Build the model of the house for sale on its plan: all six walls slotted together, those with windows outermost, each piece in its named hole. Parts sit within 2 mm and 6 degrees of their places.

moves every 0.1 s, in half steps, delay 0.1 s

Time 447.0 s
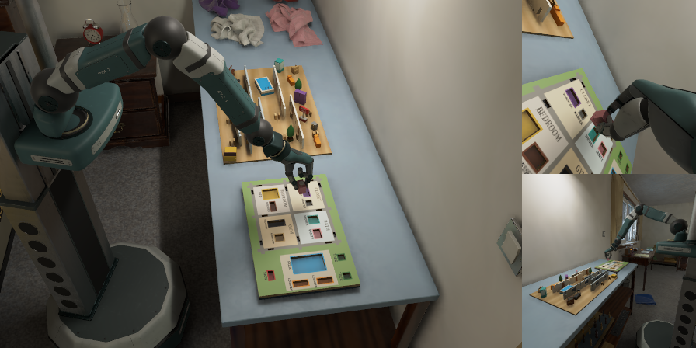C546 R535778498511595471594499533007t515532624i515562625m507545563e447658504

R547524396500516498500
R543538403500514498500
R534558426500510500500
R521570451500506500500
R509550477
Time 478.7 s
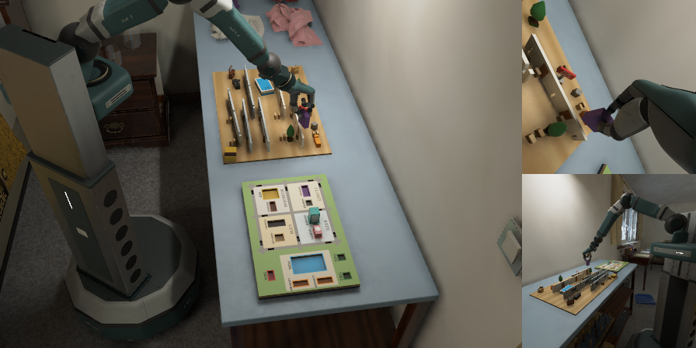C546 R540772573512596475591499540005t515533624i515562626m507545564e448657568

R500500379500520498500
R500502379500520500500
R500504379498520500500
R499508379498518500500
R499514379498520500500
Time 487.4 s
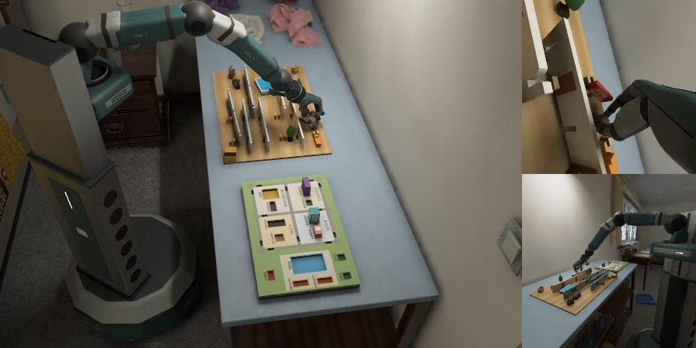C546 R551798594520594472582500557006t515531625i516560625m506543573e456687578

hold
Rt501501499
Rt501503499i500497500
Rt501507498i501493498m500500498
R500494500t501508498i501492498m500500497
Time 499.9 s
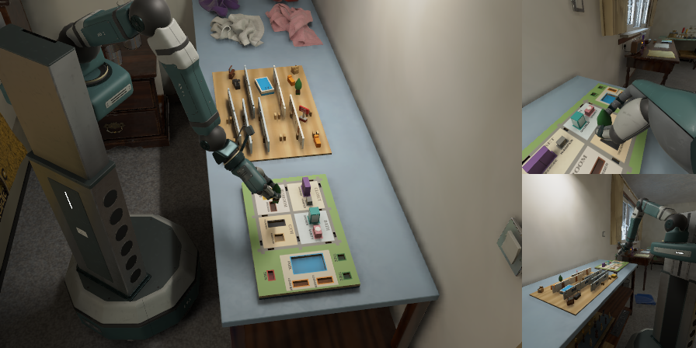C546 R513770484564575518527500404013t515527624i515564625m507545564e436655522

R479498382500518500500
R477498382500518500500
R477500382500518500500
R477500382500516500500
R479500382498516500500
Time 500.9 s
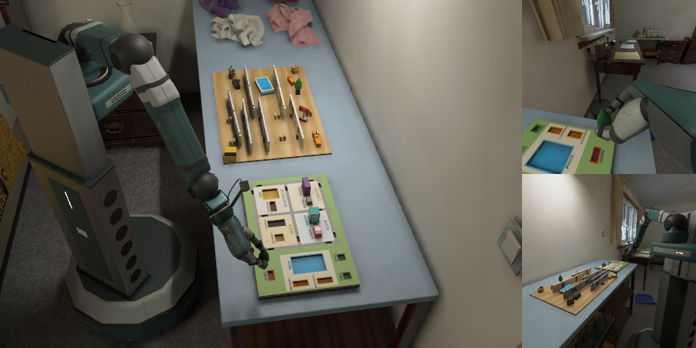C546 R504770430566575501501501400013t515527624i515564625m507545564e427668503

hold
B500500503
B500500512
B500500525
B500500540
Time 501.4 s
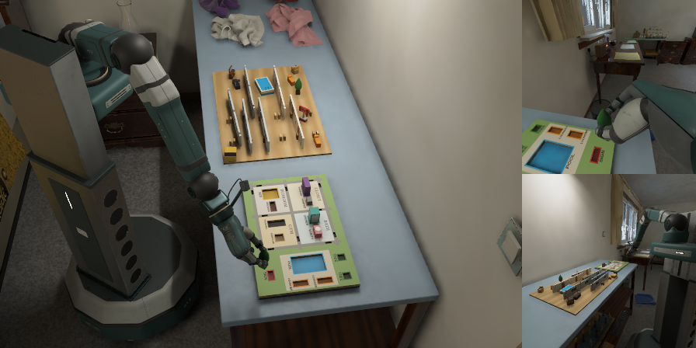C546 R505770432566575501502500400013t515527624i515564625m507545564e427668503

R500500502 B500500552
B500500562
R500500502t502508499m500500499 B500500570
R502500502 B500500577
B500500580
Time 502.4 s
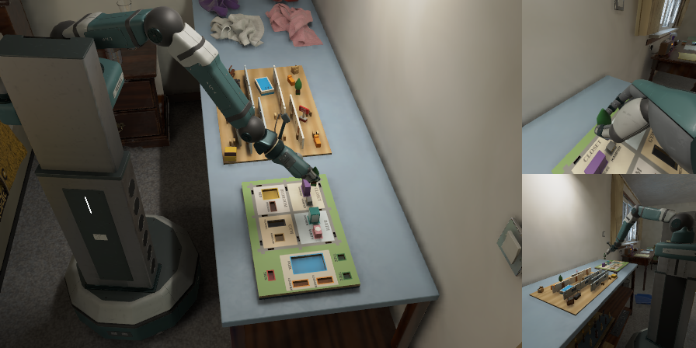C546 R543770508559575532547500412013t516527625i515564625m507545563e442668536

Rt500508498 B500500550
B500500538
R500500498 B500500525
B500500512
R500500496 B496500503
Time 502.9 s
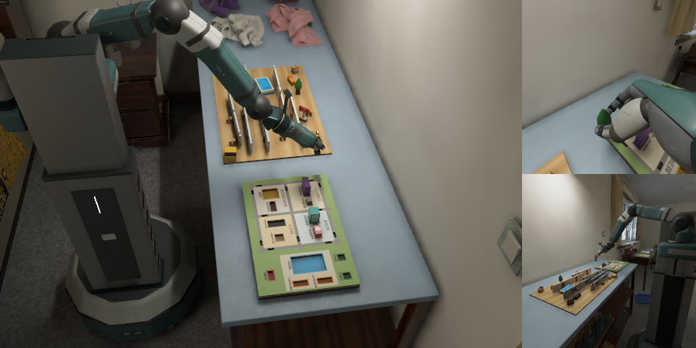C546 R548770538553575541561500421012t516527625i515565625m507545563e443668549

B488500499
B478500499
B468500499
B458500499
B450500500
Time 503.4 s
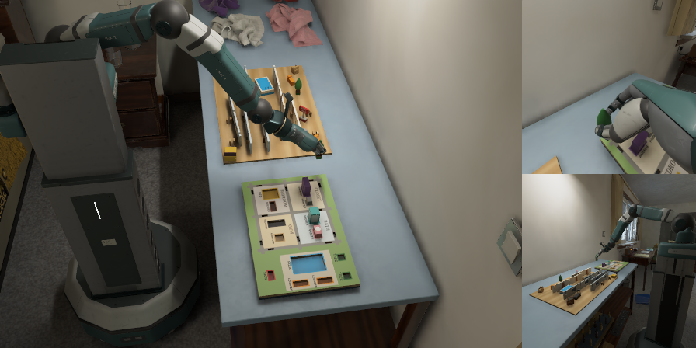C546 R549771531552575541561500421012t516527625i515565625m507545563e444668541

B443500500
B438500500
B433500500
B429500500
B427500500
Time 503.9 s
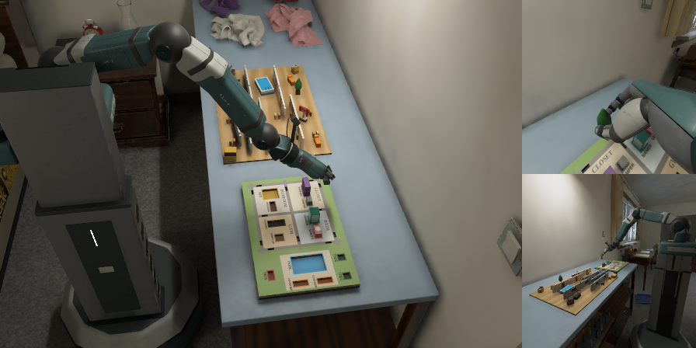C546 R553770501552575541561500421012t516527625i515565625m507545563e448668512

B426500500
B427500500
B429500500
B432500500
B437500500
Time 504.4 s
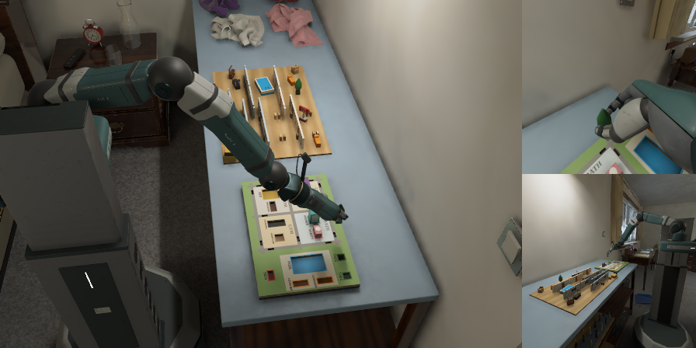C546 R557771468552575541561500421012t516527625i515565625m507545563e453668475

B443500500
Rt499507498i501493499 B450500500
R498498502 B457500500
B467500500
B477500500
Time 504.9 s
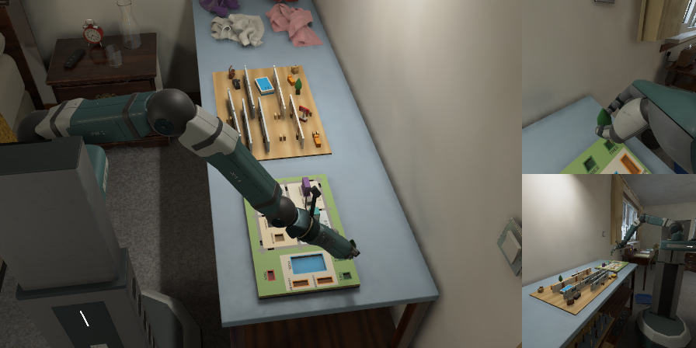C546 R562771436552575541561500421012t515528624i515565626m507545563e457668447

B486500500
hold
hold
hold
hold
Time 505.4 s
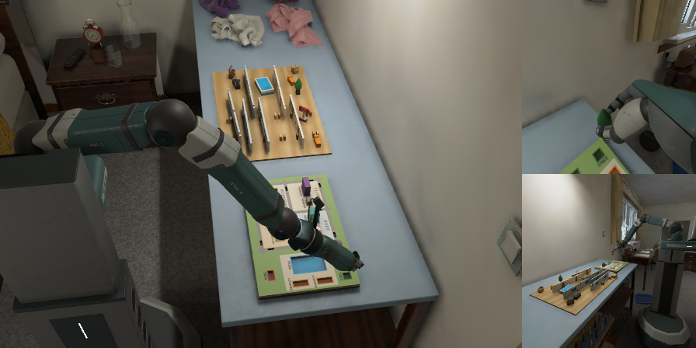C546 R562770430552575541561500421012t514528624i515565626m507545563e457668440

hold
R500506514504500502500
R499516530506500503500
R501542530506500503500
R500566516t502507498i501492498
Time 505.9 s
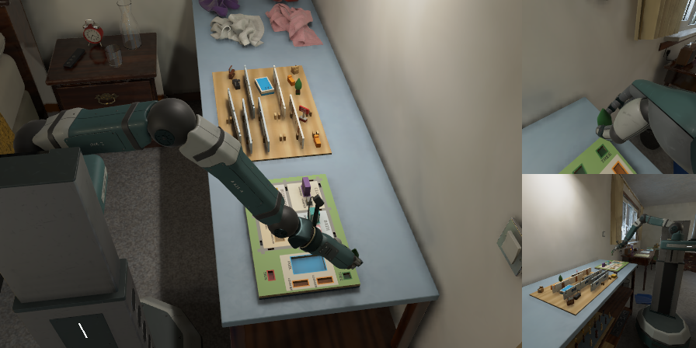C546 R562772433552574542561503421012t514528624i515565626m507545563e458668442

R499578506
R500572502
R500546502
hold
hold
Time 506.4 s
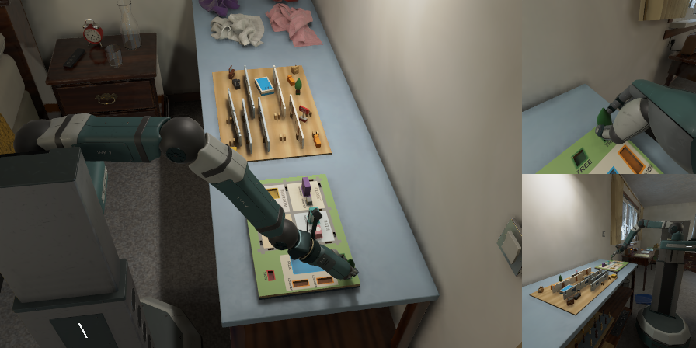C546 R563788435551574544561504421012t515528624i515565626m507545563e461681442

R498498498
hold
R500506500500500498500
R498512500498498498500
R498514500
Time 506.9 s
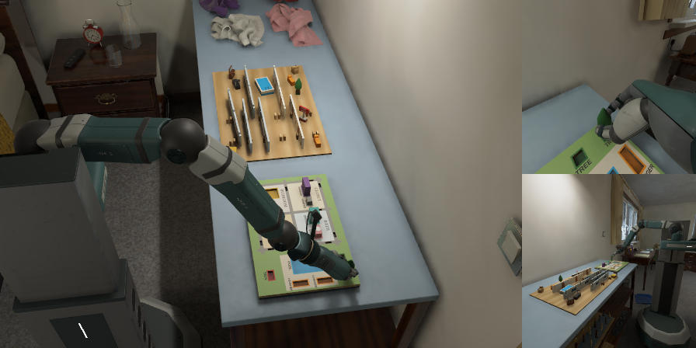C546 R562789435552574544561504421012t515528624i515565626m507545563e462682442

R500510500
R500510500
R500510500
R500510500
R500510500
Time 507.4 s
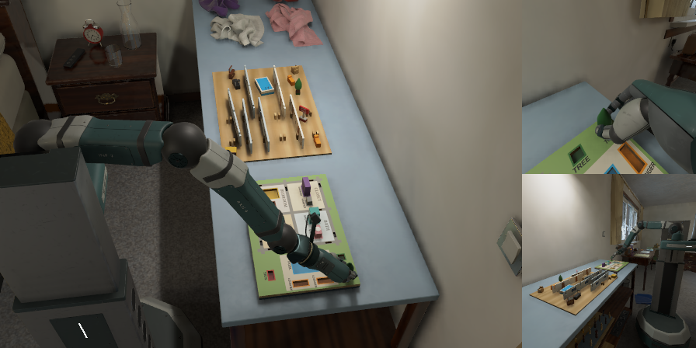C546 R562792435551574543562503422012t515528624i515565626m507545563e462684442

hold
hold
hold
Rt500503499i501496499
Rt499500500i500499500
Rt500498500i500502500
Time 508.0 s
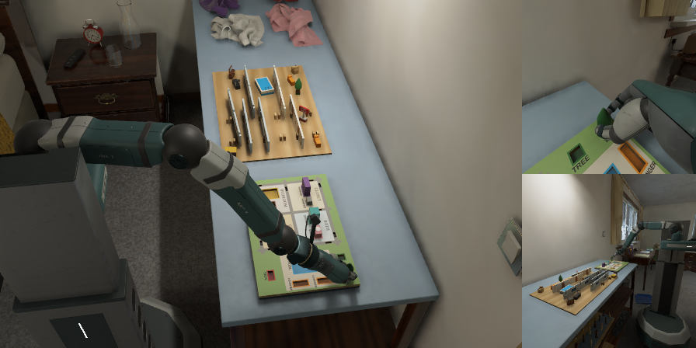C546 R562793435551574543562503422013t516527624i515565626m507545563e462686442

Rt500496500i500505500
Rt500495500i500508500m500499503
Rt500495500m500500506
Rt500499501i500503500m499499507
Rm499500506
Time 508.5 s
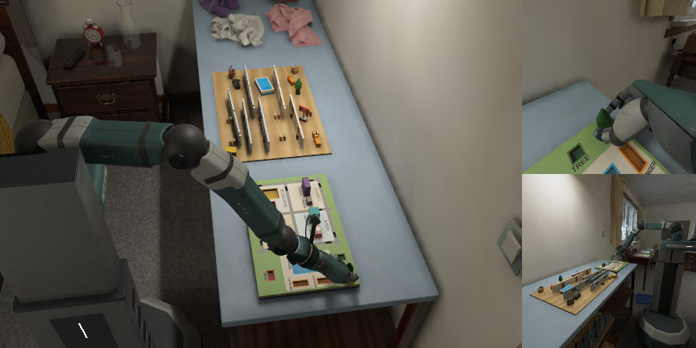C546 R562793435551574543562503422021t515522624i515572626m507544566e462686442

Rt500501500i500499499m499500505
Rm500500502
R500490500m500500502
R500474500m500500502
R500454500
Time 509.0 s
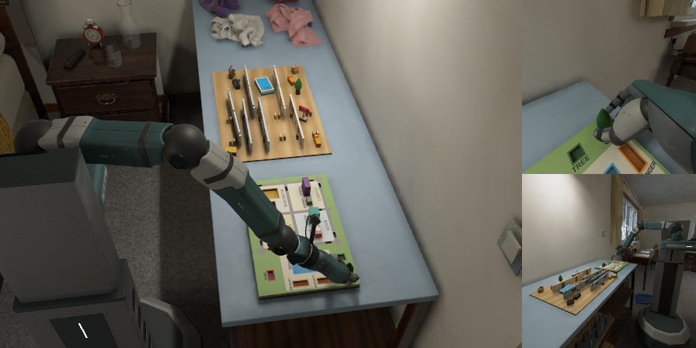C546 R562792435551574543562503422021t515522624i516572625m506543573e462685442

R500436500
R498442500
R498468500
hold
hold
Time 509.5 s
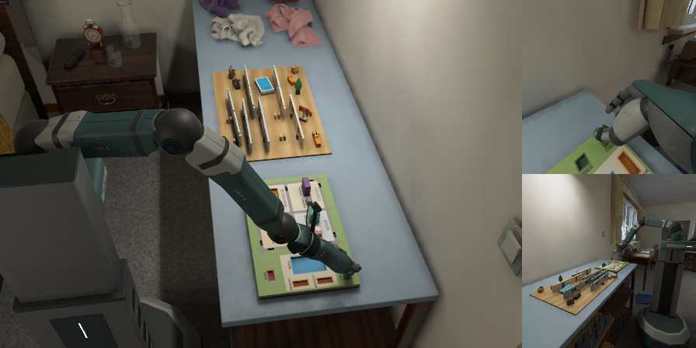C546 R562780435551574543562503421021t515522624i515572625m506543574e460675442

hold
R500490502
R500480500
R500482500
hold
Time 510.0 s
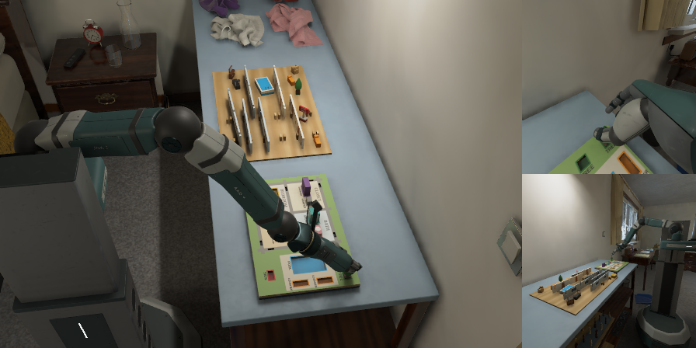C546 R562779435551574543562503422021t515522624i515572625m506543574e460673442

hold
hold
Rt500499501i500501501m500500501
R500500500t500492502i501509502m500501510
Rt500480502i503520502m499512533
Rt500472499i505525500m498541547
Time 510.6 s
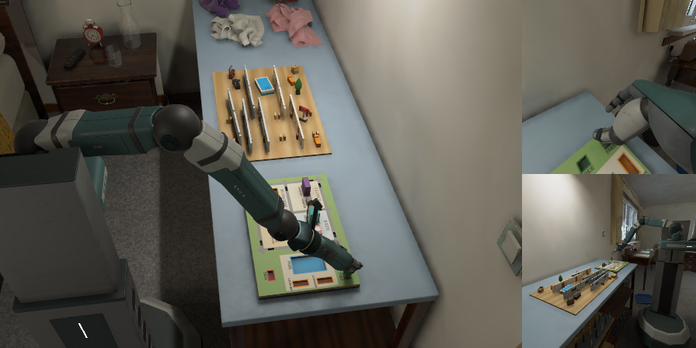C546 R562778435551574543562503422024t515520625i516575626m506543577e459673442

Rt500474497i506521498m500555540
Ri506515497m502549519
Rm502529503
Rm501513499
hold
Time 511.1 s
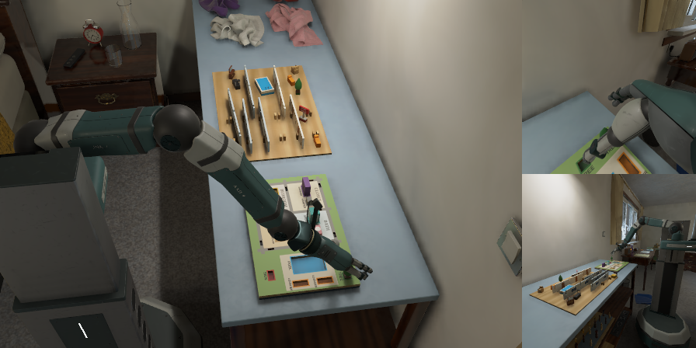C546 R562778435551574543562503422096t515489623i524606624m506603626e459673442

Rt500506501i500497501m500497500
R494498505492492503500t500515501i500488501m500489500
R487496512481484506500t500515501m500489500
R484494516475478509500t500512500i500489500m500489500
R484494516473476511500t500511500i500490500m500488500
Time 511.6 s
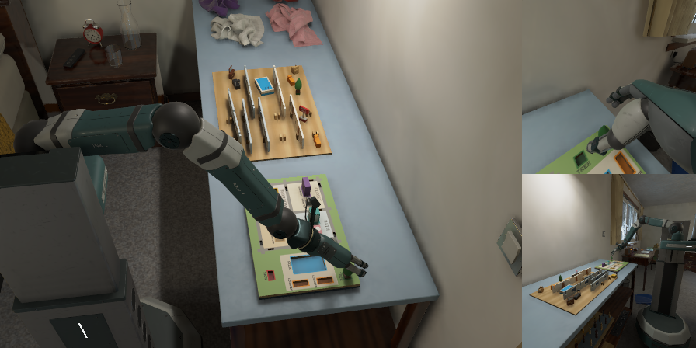C546 R560778436546579541568498426077t515502625i524594626m506595625e459672443

R488496515473474511500t500513500i500488500m500488500
R490498515473474509500t500513500i500489500m500488500
R489498513475474509500t500511500i500489500m500488500
R489498513475474509500t500509500i500488500m500488500
R489498513475474511500t500509500i500488500m500487500
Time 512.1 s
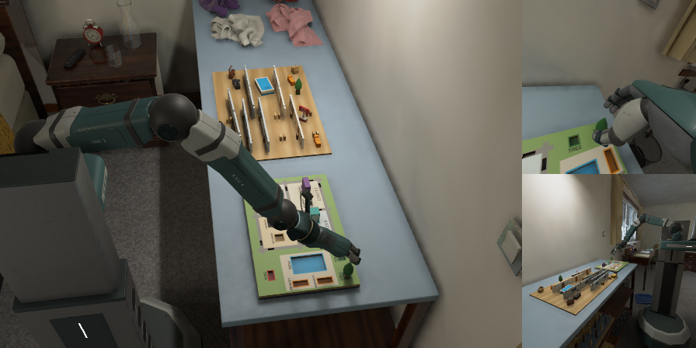C546 R557777439532590530581490443047t515518625i524580626m506579626e458668445

R489498513475474509500t500509500i500487500m500487500
R489496513477474509500t500510500m500492500
R489498513477474509500t500504500i500494500m500494500
R489498513475472509500t500504500i500496500
R489500513475472509500t500504499i500496499m500496499
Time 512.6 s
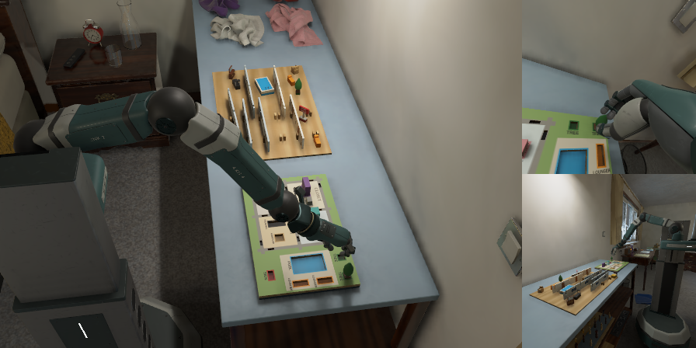C546 R553777442518597514594487468018t515530625i524563626m506563626e457665447

R489498513477472509500t500502500i500498500m500499500
R489498513477472509500
R488500515477472509500
R486500516479472508500
R482500518479472506500
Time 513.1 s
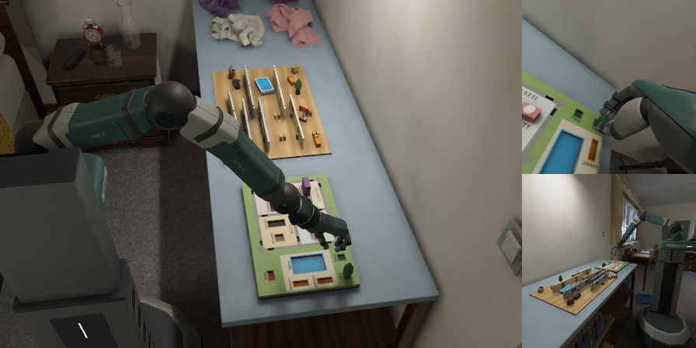C546 R550777445509600496599491495014t515532625i524561626m506561626e457663449

R480500518479472506500
R485500512485480506500
hold
hold
R500500502500500500500
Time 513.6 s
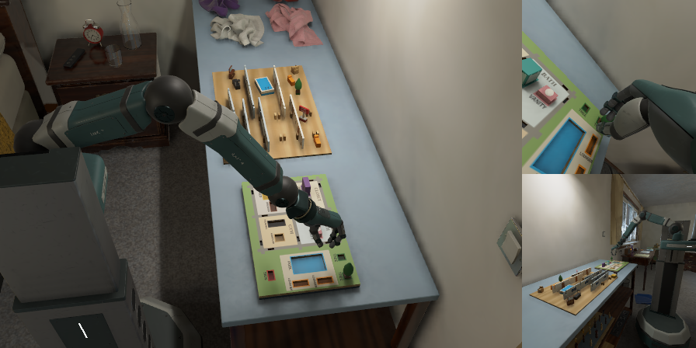C546 R547777447506599485599496513014t515532625i524561626m506561626e456661451

hold
B502500500
B507500500
B513500500
B520500500
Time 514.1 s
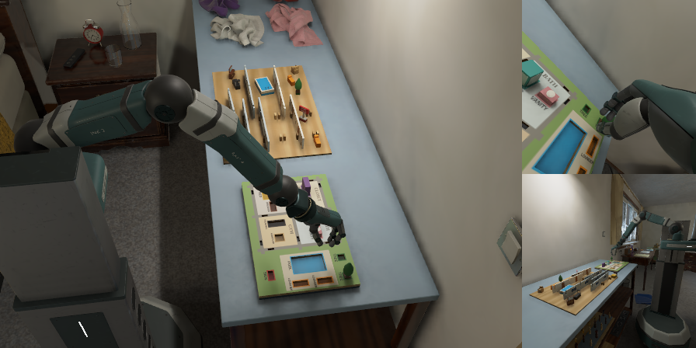C546 R547777448506599485599496513014t515532625i524561626m506561626e456661452

B526500500
B532500500
B538500500
B543500499
B548500499
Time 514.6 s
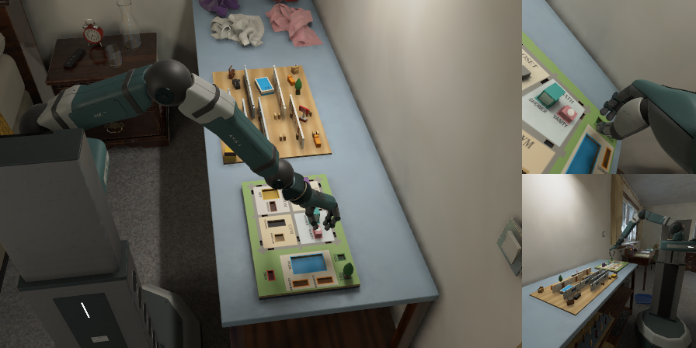C546 R545777464506599485599496513014t515532625i524561626m506561626e454661466

B553500499
B557500500
B561500500
B565500500
B569500499
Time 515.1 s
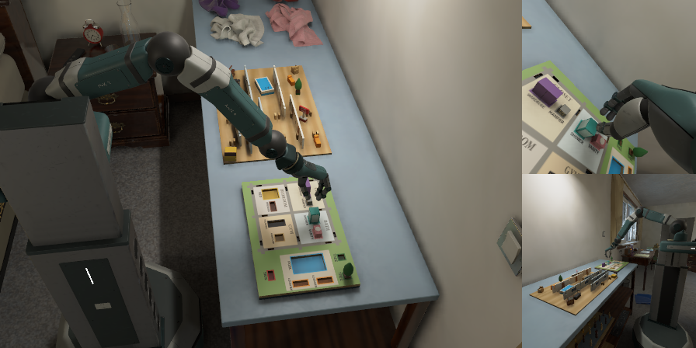C546 R541777492506599485599495513014t515532625i524561626m506561626e450661493

B572500499
B574500499
B576500499
B578500499
B578500499
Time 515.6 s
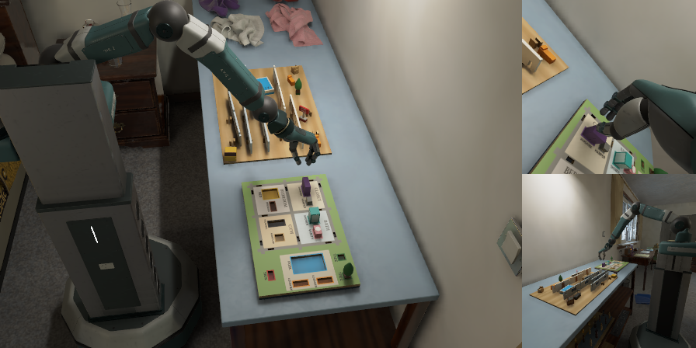C546 R536777529506599485599495513014t515532625i524561626m506561626e445661529

B578500500
B579500500
B579500500
B576500499
B575500499
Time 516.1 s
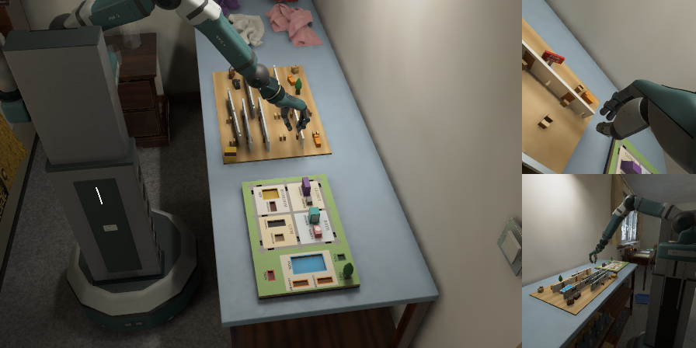C546 R531777569506599485599495513014t515532625i524561626m506561626e440661569

B573500499
B571500499
B567500500
B564500500
B560500500
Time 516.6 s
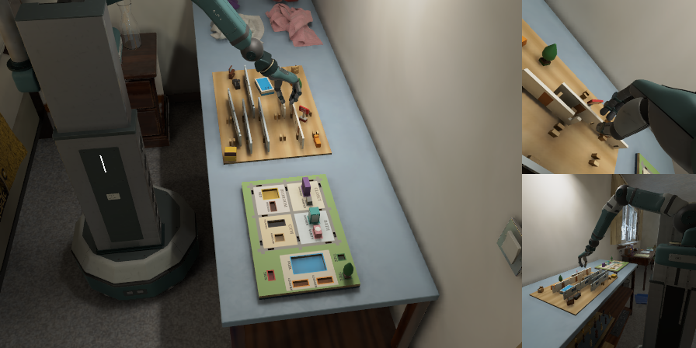C546 R526777604506599485599495512014t515532625i524561626m506561626e435661605

B556500499
B551500499
B546500499
B541500500
B535500500
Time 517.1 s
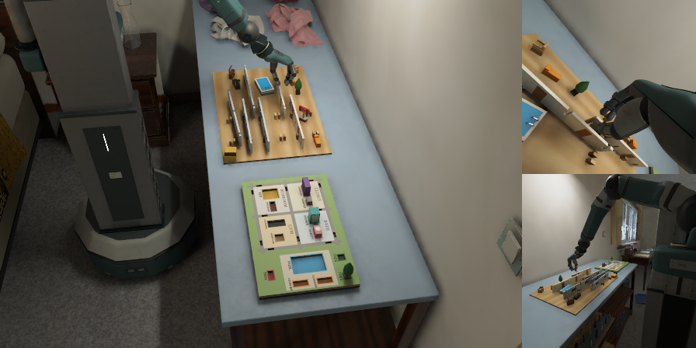C546 R523777630506599485599495512014t515532625i524561626m506561626e432661633

B529500500
B524500500
B518500500
B511500500
B505500500
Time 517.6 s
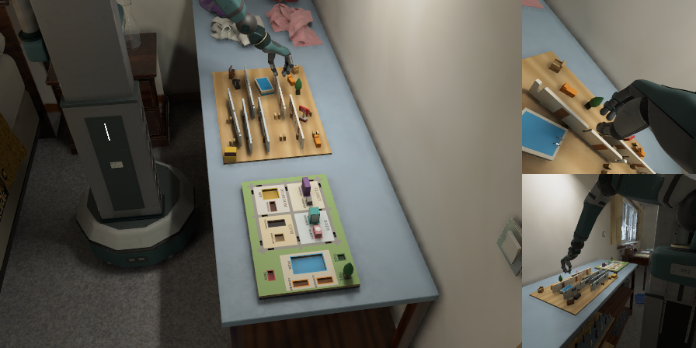C546 R521777643506599485599495512014t515532625i524561626m506561626e430661647

hold
hold
hold
R497526506500498500500
R493554511
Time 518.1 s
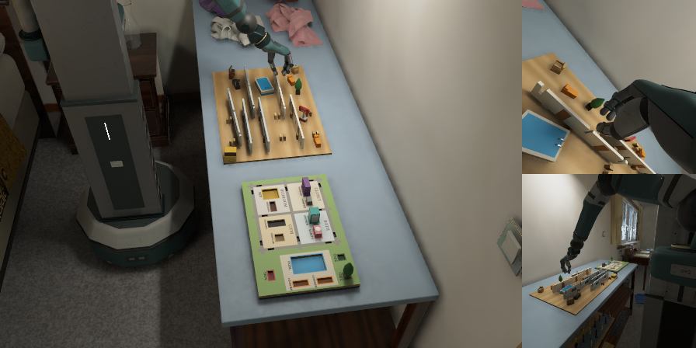C546 R521777644506599485599495512014t515532625i524561626m506561626e430661648

R493564511500498500500
R499556506
R500542502
R498530500
R500514500
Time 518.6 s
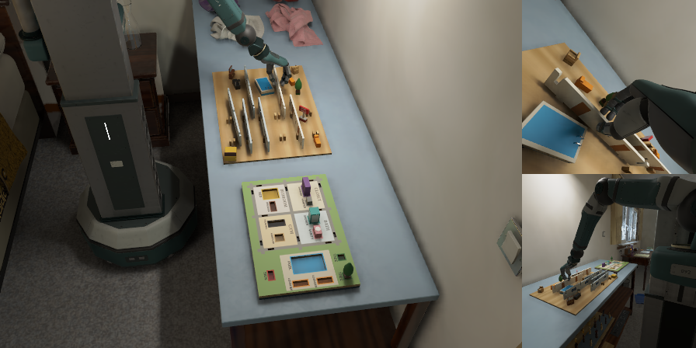C546 R520791645506599485599496513014t515532625i524561626m506561626e434670649

hold
hold
hold
R500500498t500506500i500494500m500494500
hold
R498500498t500506499i500493499m500494499
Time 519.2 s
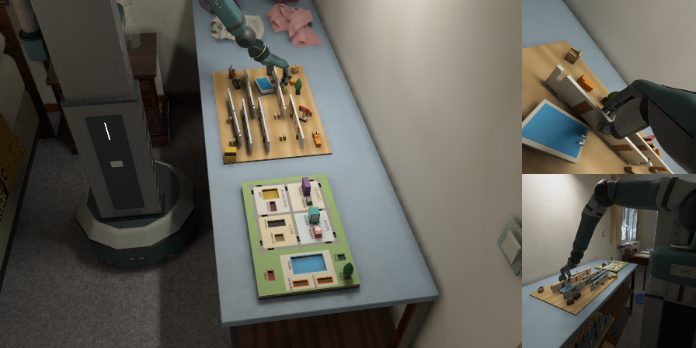C546 R520792645506599485599496513009t515535625i524558626m506559626e434672649

Rt500506499i500494499m500494499
Ri499497499m500497499
Rt501513496i498494498m500495498
Rt502520492i497491496m499492495
R500496500t502521491
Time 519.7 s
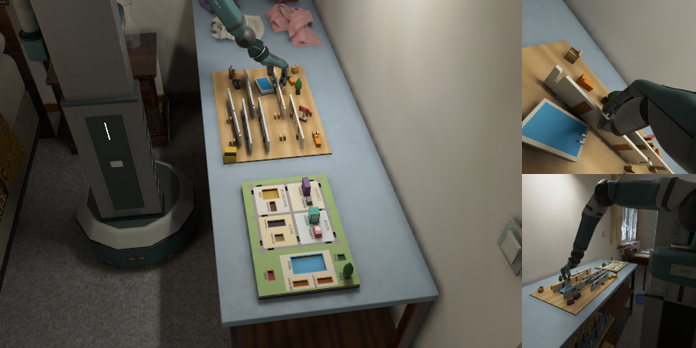C546 R520792645506599485599496513002t515538625i524554626m507555626e434672649

R500480500t502521492i498489496m499490495
R500460500t502520492
R498438500
R496424500
R486416504
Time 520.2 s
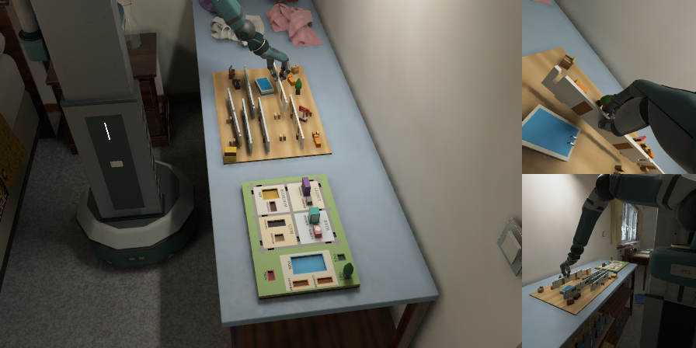C546 R520783645507599485599495513000t515539624i525554626m507555626e432666649

R471418507
R445444512500498500500
R431474516
R449494512500498502500
hold
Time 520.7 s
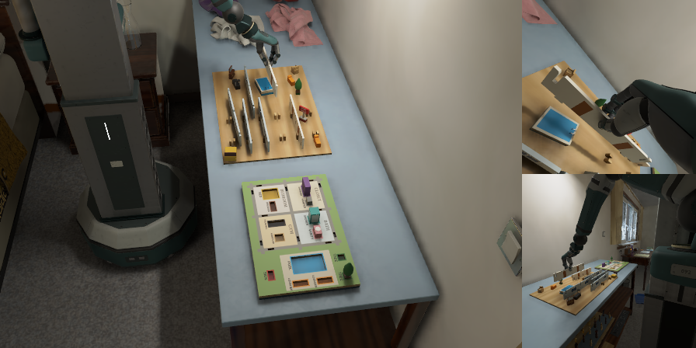C546 R508769648507599485599495514000t515539624i525554626m507555626e423649650

hold
hold
hold
B496500500
B490500500
